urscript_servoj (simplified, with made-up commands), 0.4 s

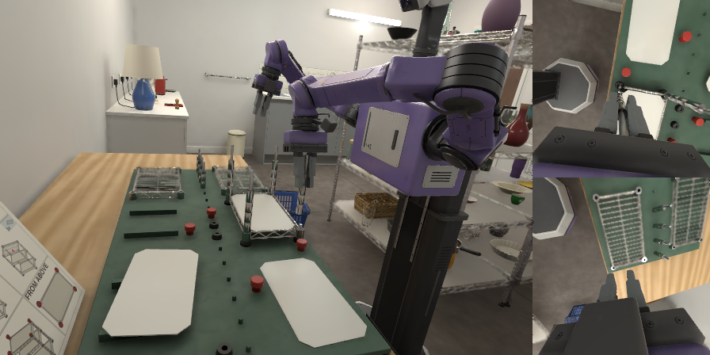R joints 116 72 93 117 -33 -128 0, 443 -296 263, 21 0 -98, 98 3 21, 20. L joints 126 36 64 113 -34 -111 15, 433 160 160, -1 26 -97, 100 4 0, 16. Torso joints 673. Base. Camera 728 832 407, -27 -91 -32, -96 25 10
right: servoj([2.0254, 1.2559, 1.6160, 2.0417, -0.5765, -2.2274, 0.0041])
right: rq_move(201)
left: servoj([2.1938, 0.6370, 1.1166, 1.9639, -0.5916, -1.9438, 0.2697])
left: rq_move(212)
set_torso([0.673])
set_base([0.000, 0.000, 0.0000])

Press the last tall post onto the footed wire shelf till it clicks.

right: servoj([2.0248, 1.2570, 1.6162, 2.0415, -0.5771, -2.2269, 0.0026])
left: servoj([2.1756, 0.6950, 1.0897, 2.0034, -0.6540, -1.9211, 0.2466])
left: rq_move(255)
set_base([0.000, 0.000, 0.0004])
